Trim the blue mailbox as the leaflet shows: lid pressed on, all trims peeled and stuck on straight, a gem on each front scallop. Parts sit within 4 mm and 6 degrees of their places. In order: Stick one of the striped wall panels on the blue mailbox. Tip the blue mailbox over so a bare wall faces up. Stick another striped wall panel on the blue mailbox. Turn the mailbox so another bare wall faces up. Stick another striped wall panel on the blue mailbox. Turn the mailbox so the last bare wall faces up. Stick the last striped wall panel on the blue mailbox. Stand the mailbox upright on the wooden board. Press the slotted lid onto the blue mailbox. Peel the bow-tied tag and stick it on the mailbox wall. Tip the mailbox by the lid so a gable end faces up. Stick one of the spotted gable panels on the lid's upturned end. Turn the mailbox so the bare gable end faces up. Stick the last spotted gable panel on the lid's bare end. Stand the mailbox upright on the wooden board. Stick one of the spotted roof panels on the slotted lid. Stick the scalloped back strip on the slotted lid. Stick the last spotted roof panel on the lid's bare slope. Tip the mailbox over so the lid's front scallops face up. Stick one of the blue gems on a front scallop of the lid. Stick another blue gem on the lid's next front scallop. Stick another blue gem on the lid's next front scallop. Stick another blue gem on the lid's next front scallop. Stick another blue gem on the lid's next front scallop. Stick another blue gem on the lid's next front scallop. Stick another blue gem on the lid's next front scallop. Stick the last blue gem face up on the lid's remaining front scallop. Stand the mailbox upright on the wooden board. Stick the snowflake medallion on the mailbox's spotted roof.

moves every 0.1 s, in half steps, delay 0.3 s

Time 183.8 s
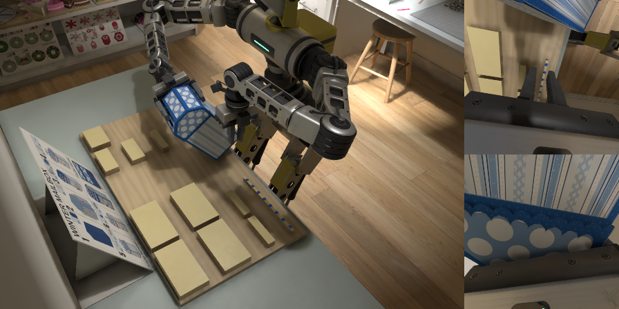C544 R470695497543500410587473541105e436680616 L506712482498600500586502550019e562666433

R529492518474500556500 L517568489e518520501
R533498519469500565500 L509544495500498500500e510510501
R535508519468502571500 L504522497e508506499
R533516519468502571500
R533520517466500572500
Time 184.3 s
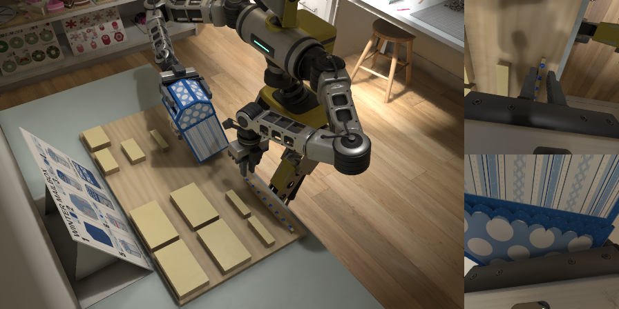C544 R476690500542501409590514542105e437681620 L516741475500600500584500554019e573676433

R531524518466500572500
R529528516468500571500
R527532516468502573500
R524546515466500574500
R522562513468500571500
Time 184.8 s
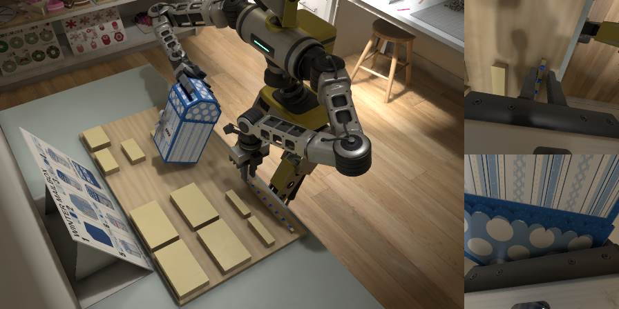C544 R485694505541501409557578526105e440690623 L516744475500600500584500555019e574677433

R520578511471500565500
R518586510474502558500
R513572508479500548500
R509548507483500537500
R505526505489500524500
